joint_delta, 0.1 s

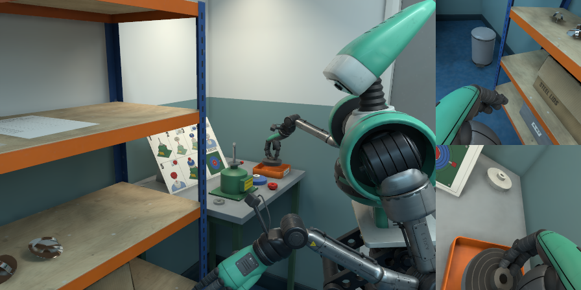R joints -10 53 48 85 46 -71 9, 370 -718 87, 0 0 -100, 75 -67 0, 23, tips 15 27 124, 24 66 125, 6 65 125, -10 43 57, -22 41 52. L joints -18 5 21 144 16 -70 67, 415 303 76, 53 -48 -71, -54 -83 16, 96, tips 15 12 123, 21 -106 124, 4 -106 125, -13 -107 122, -28 -104 102. Torso joints 205. Base. Camera 246 1010 569, 22 -95 -24, -97 -23 0

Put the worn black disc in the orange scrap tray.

R502501496497499504500485t501506498i499497499m500498499r500500500l500500500 B500500500
